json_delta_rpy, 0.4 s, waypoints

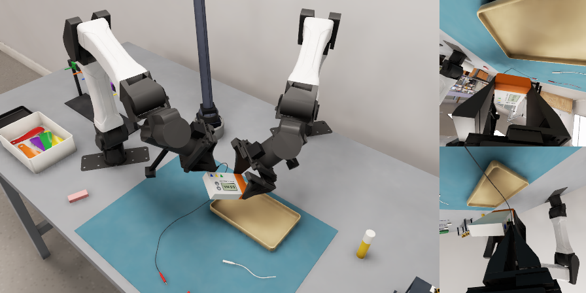R 316 -59 146, -1 82 -57, -100 3 7, 4. L 342 10 98, -5 -75 -66, 98 9 -18, 62. Camera 914 -187 742, -74 18 -65, 23 97 1

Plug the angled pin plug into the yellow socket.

{"right": {"position": {"x": -0.9, "y": 0.1, "z": -0.3}, "rotation": {"roll": -0.4, "pitch": -0.1, "yaw": -0.3}, "grip": 0.26}, "left": {"position": {"x": 1.9, "y": 0.4, "z": -0.2}, "rotation": {"roll": 0.3, "pitch": -0.6, "yaw": 0.0}, "grip": 0.69}}
